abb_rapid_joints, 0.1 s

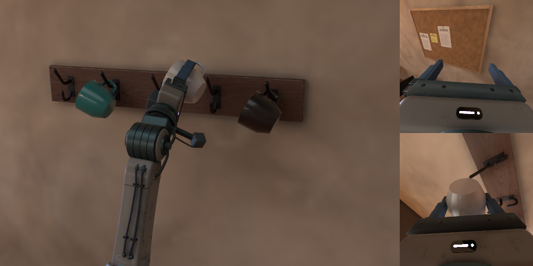R joints 81 35 84 38 -51 -71, 704 -510 1706, 91 0 41, 38 40 -83, 82. L joints 68 107 129 -106 83 45, 325 514 1612, 91 41 -7, 41 -91 -6, 110. Torso joints 815. Camera -342 -954 1917, 89 35 -28, 36 -93 -1
T_ROB_R: MoveAbsJ [80.6,34.9,83.6,37.8,-51.1,-71.0], vmax, fine, tool0;
T_ROB_R: g_MoveTo 82.3;
T_ROB_L: MoveAbsJ [68.1,106.8,128.9,-106.5,82.7,44.8], vmax, fine, tool0;
T_ROB_L: g_MoveTo 110.0;
Set_torso [814.9];

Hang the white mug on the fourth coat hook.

T_ROB_R: MoveAbsJ [79.3,36.0,81.6,40.1,-48.3,-72.8], vmax, fine, tool0;
T_ROB_R: g_MoveTo 72.4;
T_ROB_L: MoveAbsJ [68.4,106.3,128.9,-106.7,83.3,44.5], vmax, fine, tool0;
